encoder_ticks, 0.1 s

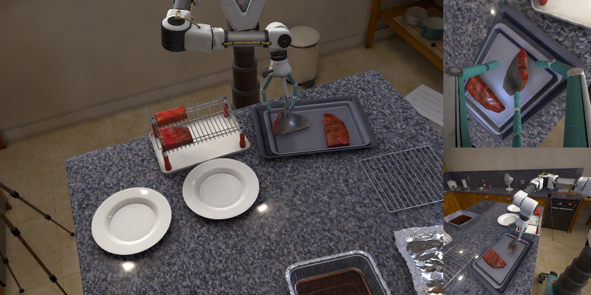R joints 93 19 -99 107 -110 81 89, 482 56 97, 34 1 -94, -94 -3 -34, 86, tips 0 -50 199, 43 24 199, -42 25 199. Torso joints 455. Base. Camera 1710 -300 1258, -68 6 -73, 16 98 -7
3110,2261,924,3260,801,2966,3061,86,0,-50,199,43,24,199,-42,25,199,455,0,0,2048

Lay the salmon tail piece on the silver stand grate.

3110,2260,924,3260,802,2966,3060,86,0,-49,199,42,23,199,-41,24,199,455,0,0,2048
